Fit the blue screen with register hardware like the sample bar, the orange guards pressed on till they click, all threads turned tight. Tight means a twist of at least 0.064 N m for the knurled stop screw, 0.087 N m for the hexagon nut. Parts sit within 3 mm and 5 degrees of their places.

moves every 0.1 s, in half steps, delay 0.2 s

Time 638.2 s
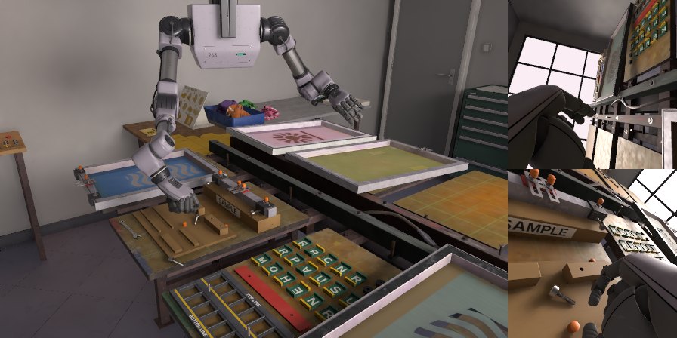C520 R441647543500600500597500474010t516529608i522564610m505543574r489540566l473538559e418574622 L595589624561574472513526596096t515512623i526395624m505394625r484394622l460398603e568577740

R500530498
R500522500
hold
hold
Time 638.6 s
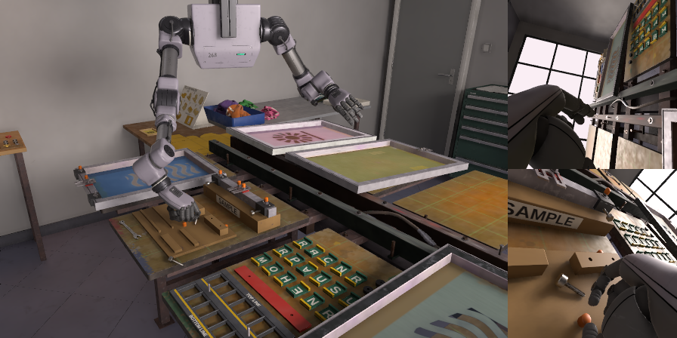C520 R442655543500600500597500474010t516529608i522564610m505543574r489540566l473538559e420568616 L595589624561574472513526596096t515512623i526395624m505394625r484394622l460398603e568577740

hold
Rt500505500i500497500
Rt500506500i500495500
hold
Ri500495500
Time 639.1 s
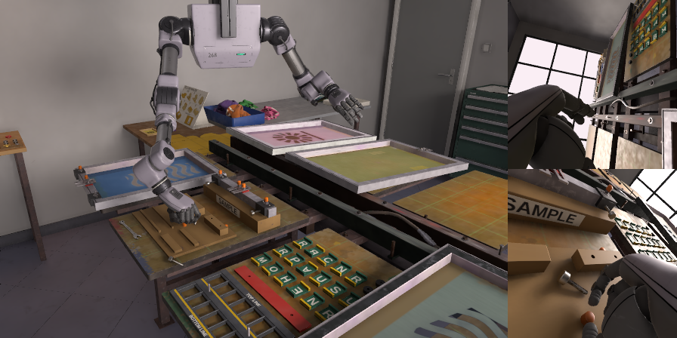C520 R441656543500600500597500474009t516530609i522564610m505543574r489540566l473538559e421566614 L595589624561574472513526596096t515512623i526395624m505394625r484394622l460398603e568577740

Ri500495500
Rt500501500i500495500
Rt500503500i500495500
R500502500t500501499i500499499
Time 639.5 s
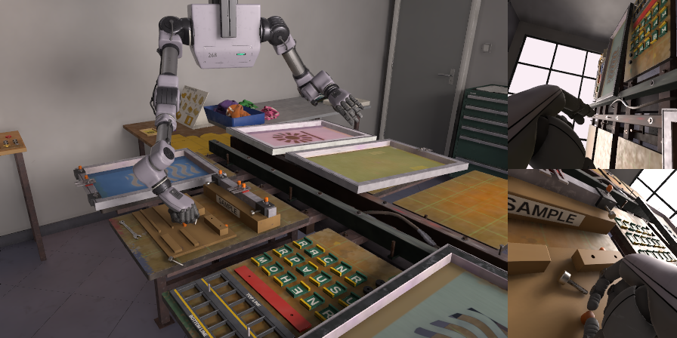C520 R441656543500600500597500474000t516535609i522557610m505543574r489540566l473538559e421566614 L595589624561574472513526596096t515512623i526395624m505394625r484394622l460398603e568577740

Rt501504497i500497497m500500497r500500497l500500498
Ri500496497
R500498500t501506497i500494497m500500497r500500497l500500497
R500490500t501506498m500500497r500500497
